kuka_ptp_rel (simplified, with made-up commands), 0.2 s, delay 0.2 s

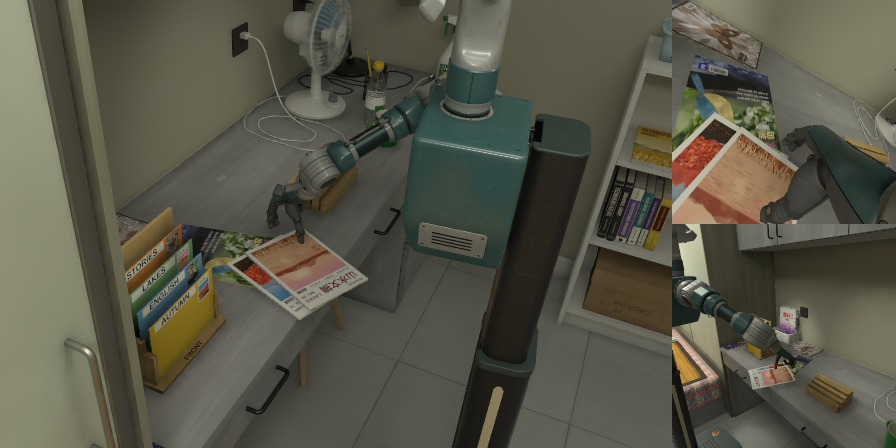R joints 26 67 -63 110 22 -62 90, 440 -309 817, -8 7 -99, 86 -51 -10, 88, tips 15 -5 124, 24 98 125, 6 98 126, -10 40 66, -22 39 60. Torso joints 786. Base. Camera -4 965 1808, 20 -79 -58, -96 -28 6

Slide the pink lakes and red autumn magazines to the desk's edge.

PTP_REL {A1 -0.07, A2 0.14, A3 0.00, A4 0.21, A5 -0.03, A6 -0.05, A7 0.11}
GRIP(87.3)
